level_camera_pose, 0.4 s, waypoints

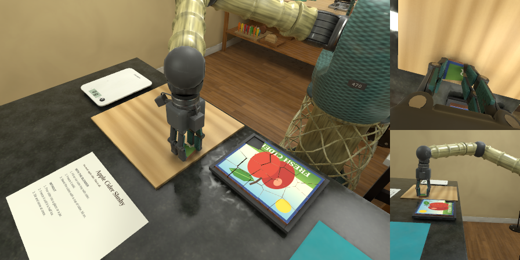R -21 470 445, 0 100 -1, 74 1 67, 44. Camera 505, 0 68 73, 100 0 0
R495618361500600499574501567044

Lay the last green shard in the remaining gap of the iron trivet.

R495616361500600499575501566039
